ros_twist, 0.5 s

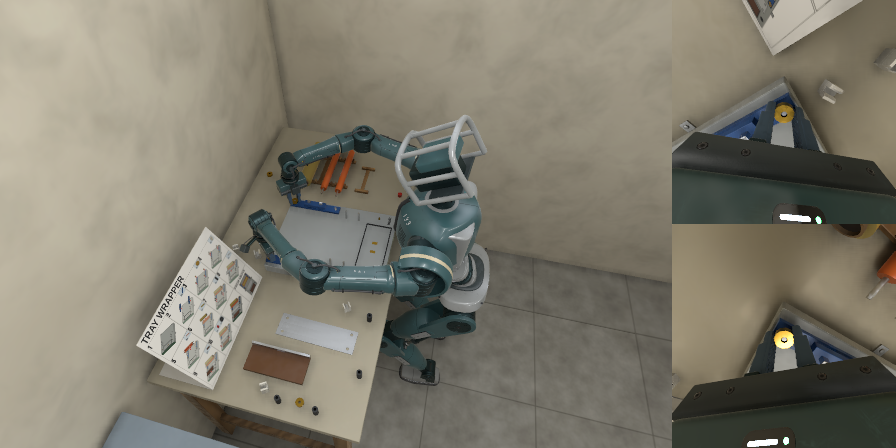R 594 -136 63, 0 0 -100, -73 -68 0, 24. L 591 145 64, 0 -1 -100, 73 -68 1, 24. Base. Camera 66 904 1334, 20 -59 -78, -96 -27 -5

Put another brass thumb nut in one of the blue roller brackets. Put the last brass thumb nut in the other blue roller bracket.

right_twist: {linear: {x: 0.000, y: 0.000, z: 0.004}, angular: {x: 0.00, y: 0.00, z: 0.00}}
right_gripper: {position: 0.035}
left_twist: {linear: {x: 0.000, y: -0.001, z: 0.006}, angular: {x: 0.00, y: 0.00, z: 0.00}}
left_gripper: {position: 0.035}
cmd_vel: {linear: {x: 0.000, y: 0.000}, angular: {z: 0.000}}
